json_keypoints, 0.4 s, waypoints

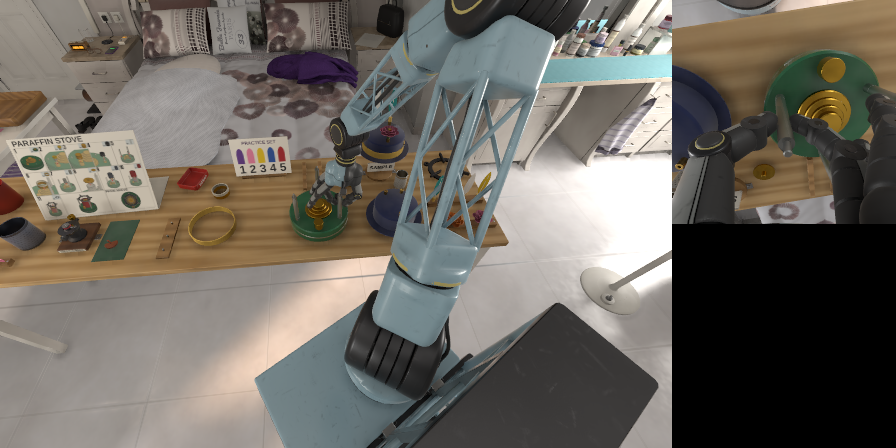R 535 -226 150, 5 6 -100, 64 76 8, 9, tips 0 -18 175, 30 98 175, 0 14 177, -30 99 175. Base. Camera 2 160 870, 50 -35 -79, -57 -82 0
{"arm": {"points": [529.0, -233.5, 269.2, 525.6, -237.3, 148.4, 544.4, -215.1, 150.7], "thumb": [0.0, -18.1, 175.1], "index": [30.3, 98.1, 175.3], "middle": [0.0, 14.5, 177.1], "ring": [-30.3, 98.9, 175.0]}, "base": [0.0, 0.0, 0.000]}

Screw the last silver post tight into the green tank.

{"arm": {"points": [524.9, -227.6, 269.0, 524.4, -226.9, 148.6, 544.2, -225.2, 150.2], "thumb": [0.0, 0.8, 166.7], "index": [30.3, 97.7, 175.5], "middle": [0.0, -13.5, 162.7], "ring": [-30.3, 98.6, 175.2]}}
